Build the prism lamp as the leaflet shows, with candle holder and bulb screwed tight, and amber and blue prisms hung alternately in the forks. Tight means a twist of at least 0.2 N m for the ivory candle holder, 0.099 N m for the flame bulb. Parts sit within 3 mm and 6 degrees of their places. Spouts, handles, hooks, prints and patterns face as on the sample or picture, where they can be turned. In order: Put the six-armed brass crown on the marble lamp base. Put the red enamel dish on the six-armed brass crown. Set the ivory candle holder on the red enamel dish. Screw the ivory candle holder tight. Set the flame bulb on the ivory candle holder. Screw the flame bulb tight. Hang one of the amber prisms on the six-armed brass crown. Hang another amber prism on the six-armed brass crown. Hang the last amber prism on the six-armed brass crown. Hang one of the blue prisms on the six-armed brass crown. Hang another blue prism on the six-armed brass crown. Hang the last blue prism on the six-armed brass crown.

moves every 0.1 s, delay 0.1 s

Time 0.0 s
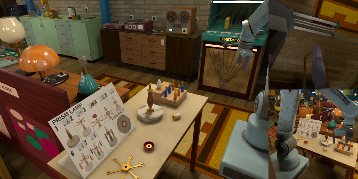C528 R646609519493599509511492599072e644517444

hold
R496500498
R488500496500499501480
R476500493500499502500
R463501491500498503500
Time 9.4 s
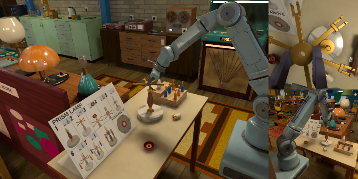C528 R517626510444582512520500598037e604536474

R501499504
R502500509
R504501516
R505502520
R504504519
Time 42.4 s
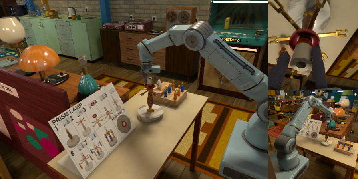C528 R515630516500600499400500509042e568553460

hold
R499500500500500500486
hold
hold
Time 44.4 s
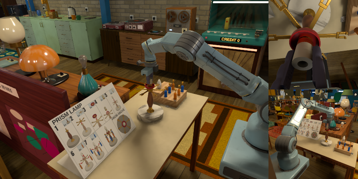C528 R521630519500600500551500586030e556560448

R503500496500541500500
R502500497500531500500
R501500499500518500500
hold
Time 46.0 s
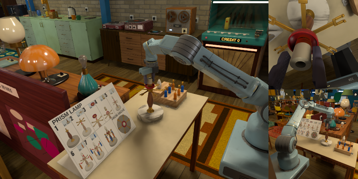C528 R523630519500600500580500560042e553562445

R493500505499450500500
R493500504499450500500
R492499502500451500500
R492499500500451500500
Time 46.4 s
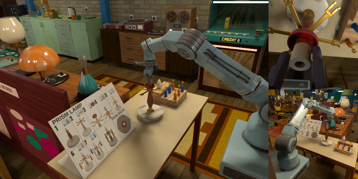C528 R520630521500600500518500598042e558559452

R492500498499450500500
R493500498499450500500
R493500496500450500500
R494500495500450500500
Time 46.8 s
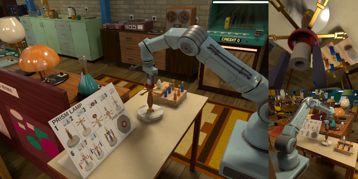C528 R517630520500600500444500583042e562556456

R495500494499451500500
R496500493499450500500
R498499492500451500500
R499500491500450500500
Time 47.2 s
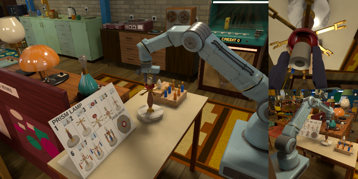C528 R515630517500600500402500522042e566554460

R501500492499450500500
R502499493499450500500
R504500493500450500500
R505500493500450500500
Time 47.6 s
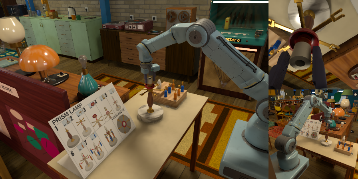C528 R515630514500600500415500447042e571551462

R506499495499451500500
R507500496499450500500
R508500498499450501500
R508499499500450501500
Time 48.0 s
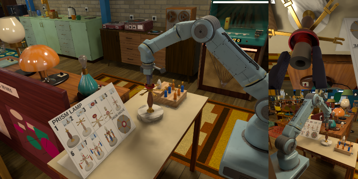C528 R518630512500600500465500406042e577547466

R508500501500451500500
R507500501500449500500
R507500503499449500500
R507500505499452500500
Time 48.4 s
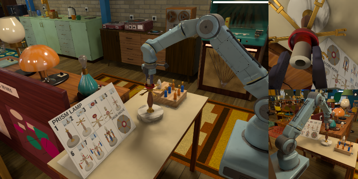C528 R521630512500600500540500408042e583546470

R504500505500459500500
R502500505500469501500
R500500503500482501500
R499500502500494500500
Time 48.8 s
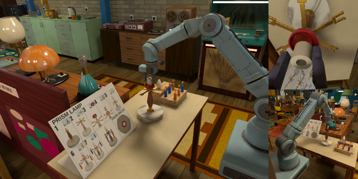C528 R523629514500600500586500449042e587546475

hold
hold
hold
R500500500500500500487
hold
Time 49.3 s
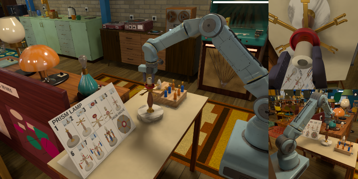C528 R523629514500600500589500454042e587547476

hold
hold
R500501500500507500497
R499501498500519500500
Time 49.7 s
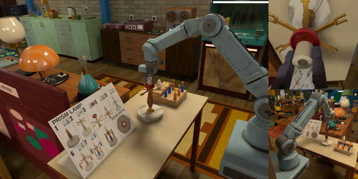C528 R523629514500600500589500454030e587547476

R497501497500532500500
R496502497500543500500
R495502497500548500500
R494502498500551500500
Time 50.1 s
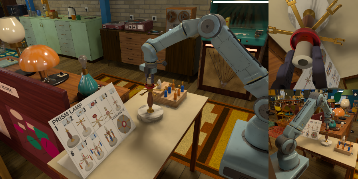C528 R522629513500600500560500420030e584546472

R494503499500551499500
R494503500500550499500
R494503501500551499500
R494503502500551499500
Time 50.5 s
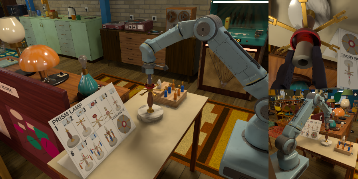C528 R519629513500600500488500401030e579547468

R495503503501551499500
R495503504501551500500
R496503505500551500500
R497503506500550500500
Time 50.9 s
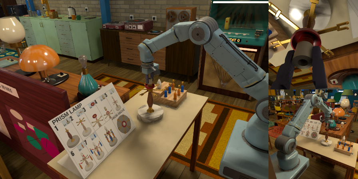C528 R516629514500600500422500437030e573549463

R498503506500551499500
R499503506500551499500
R501503506500549500500
R502503506500551500500
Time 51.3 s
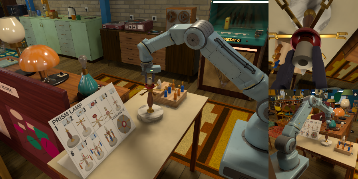C528 R516630517500600500400500508030e568552460

R503503505500550500500
R504503505501550499500
R504503504501550499500
R505503503501551500500e488508488
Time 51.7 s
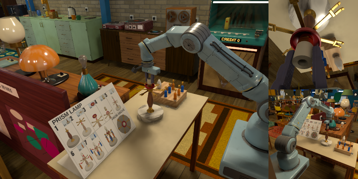C528 R517630519500600500434500575030e564555457

R505503502500550500500e488508488
R506503501500550500500e489508488
R506503500501551500500
R505503499501549499500
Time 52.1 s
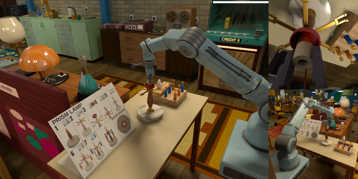C528 R520630520500600500505500600030e559558452

R505503497501551499500
R505503497501550500500
R504503496501546500500
R502503497501537499500
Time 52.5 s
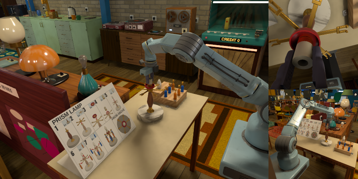C528 R522630518500600500572500569030e555561446

R501503498500526499500
R500503499500511500500
R500503500
hold
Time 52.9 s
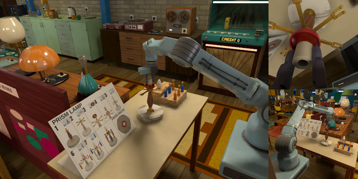C528 R523630517500600500593501537030e552564443

hold
R500503501500500499512
hold
hold
hold
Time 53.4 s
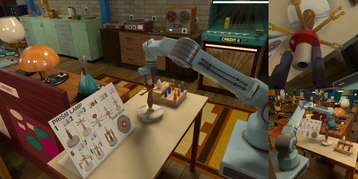C528 R523631518500600500593500536042e552564443

R501500500
R502500501
R502499502500493500500
R500500503500481500500
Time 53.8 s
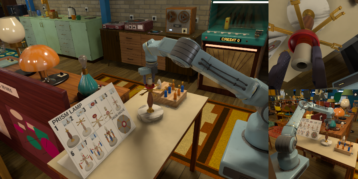C528 R523631518500600500593500536042e552564443

R498500505500468501500
R496500506500458500500
R494499505500452500500
R493500504499450500500
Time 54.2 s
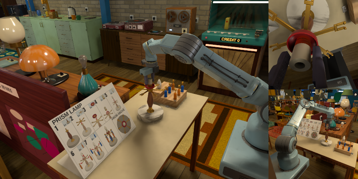C528 R522630520500600500568500573042e555561447

R492500503499449500500
R492500501499450500500
R491500499499449501500
R493500498500450501500
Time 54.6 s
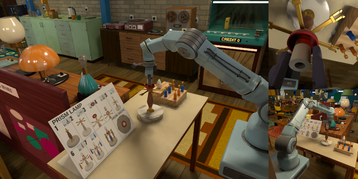C528 R519631521500600500498500600042e560558454

R493500497500450500500
R493499495500450500500
R494499494499450500500
R496500493499450500500
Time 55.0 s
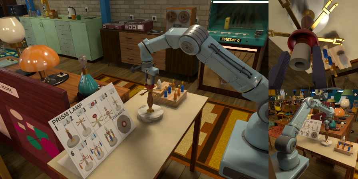C528 R516630519500600500430500571042e564556458

R497500493500449500500
R499500492500450500500
R500500492500450500500
R501500492499450500500
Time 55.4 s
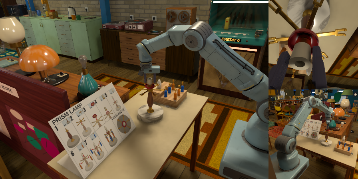C528 R515630516500600500400500502042e568553461

R503499492499451500500
R505500494500451500500
R506500495500450500500
R507500495499450500500
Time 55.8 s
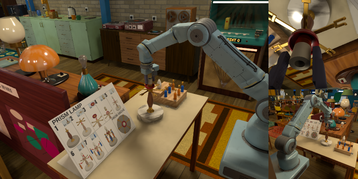C528 R516630513500600500426500433042e573549464

R507500497499451500500
R508499498500450501500
R508499500500451501500
R508500501500450500500
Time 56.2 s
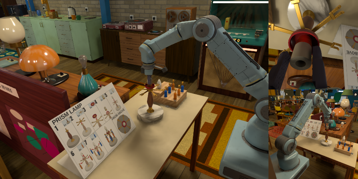C528 R519630512500600500484500401042e579547467

R507500503500450500500
R507500504499449500500
R506500505499455500500
R503500505500463500500
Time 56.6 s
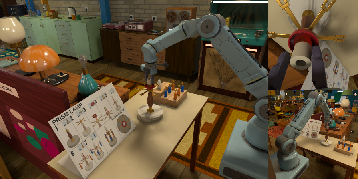C528 R522630513500600500556500417042e585546473

R501500504500475500500
R499500502500489500500
R499500502
hold
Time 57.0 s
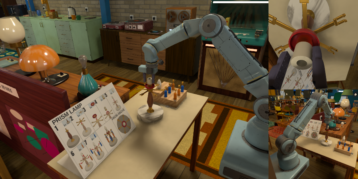C528 R523630514501600500589500454042e587547476

hold
R500500500500501500486
hold
hold
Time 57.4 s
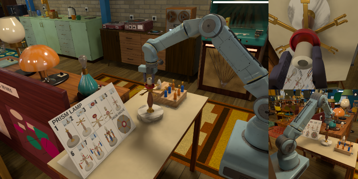C528 R523630515500600500588500453034e587547476

hold
R500500500500502500500
R499501498500512500500
R498501497500525500500
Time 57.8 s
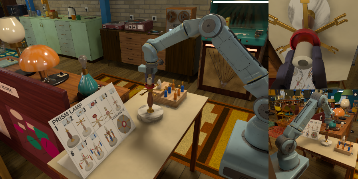C528 R523630515500600500587500450030e587547476

R496501496500538500500
R495501496500546500500
R494501497500549500500
R494502498500550500500
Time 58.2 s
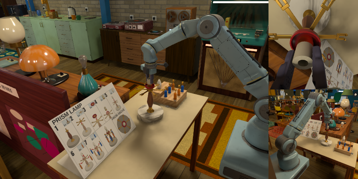C528 R521630513500600500544500410030e584547472

R493502499500550500500
R493502501500551499500
R494502502501551499500
R494502503501550500500
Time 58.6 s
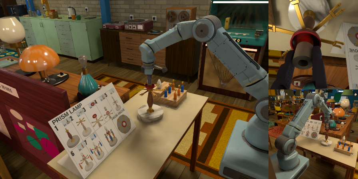C528 R518630513500600500469500405030e578547467

R495502504500551500500
R496502505500550500500
R497502506500551500500
R498502506500550499500
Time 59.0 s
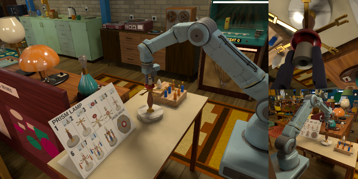C528 R516630514500600500417500445030e573549463

R499502506500550499500
R500502507501550500500
R502502507501551500500
R503502506500551499500
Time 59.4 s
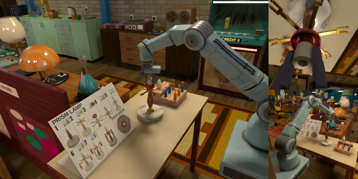C528 R516630517500600500404499527030e568552460

R504502505500550499500
R505502505500550500500
R506502504500550500500
R506502503501550499500
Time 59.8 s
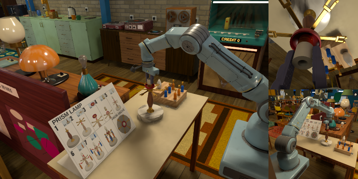C528 R517630519500600500449500586030e564555457

R507502501501551499500
R507502500500551500500e487508486
R507502499500551500500e487509486
R506502498501550499500
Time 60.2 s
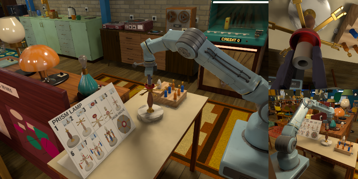C528 R520630520500600500524500597030e559558452

R506502497501549499500
R505502496501550500500
R504502496500542500500
R503502497500532499500
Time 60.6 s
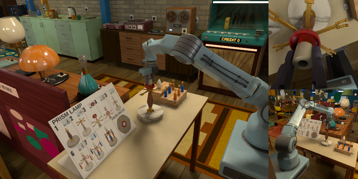C528 R522630518499600500583500556030e554562446

R501502498500518499500
hold
hold
R500502500500500500512
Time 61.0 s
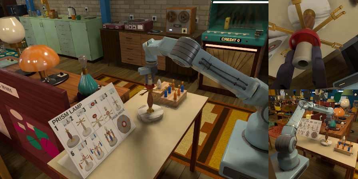C528 R523630517500600500593500536030e552564443

hold
hold
hold
R501500500
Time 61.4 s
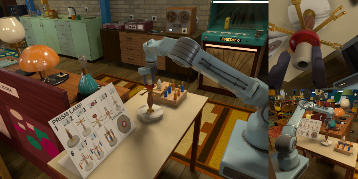C528 R523631517500600500593500536042e552564443

R502500501
R503500502500497500500
R501500503500487500500
R499500504500474500500
R497500505500462500500
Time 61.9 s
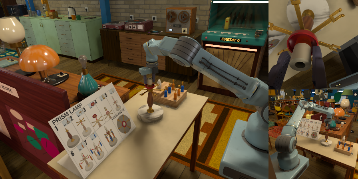C528 R523631518500600500590500544042e553563444

R495500506500453500500
R493500505500451500500
R492500503499450500500
R492499501499450500500
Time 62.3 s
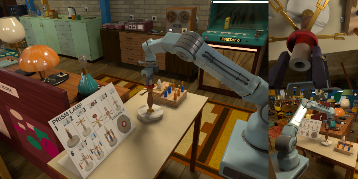C528 R521631520500600500544500590042e557560450

R492500501500450500500
R492500499500450500500
R492500497499449500500
R493499496499449500500
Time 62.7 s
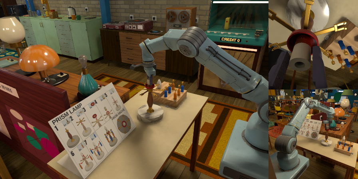C528 R518631521500600500470500595042e561557455

R494499495499449500500
R495500493499450500500
R496501492500450501500
R498500492500449501500
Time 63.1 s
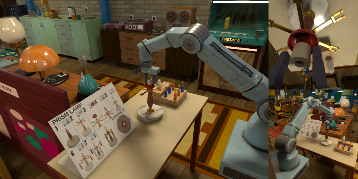C528 R515631518500600500412500547042e565555459

R500499492499450500500
R501500492499450500500
R503500492500449500500
R504500493500450500500
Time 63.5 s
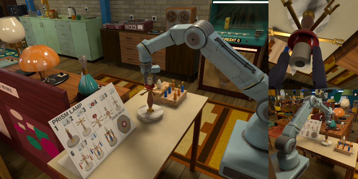C528 R515630515500600500402500481042e570551462

R505500494500450500500
R507499495500449500500
R507499496499450500500
R507500498499449500500
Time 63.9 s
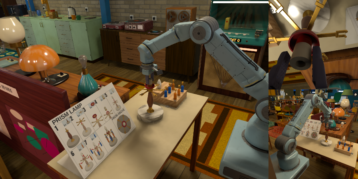C528 R517630512500600500451500413042e576548465

R508500500500449501500
R509500501500450501500
R508500502500450500500
R507500504500450500500
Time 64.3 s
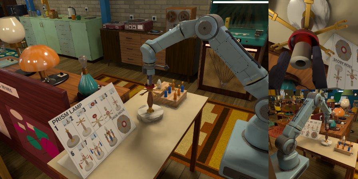C528 R520630512500600500517500401042e582546470

R506499505499450500500
R505500506499450500500
R504501507500450500500
R502500506500459500500
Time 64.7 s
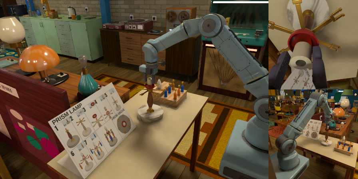C528 R523630514500600500586500449042e587547475

R500499505499469500500
R498500503499482500500
hold
hold
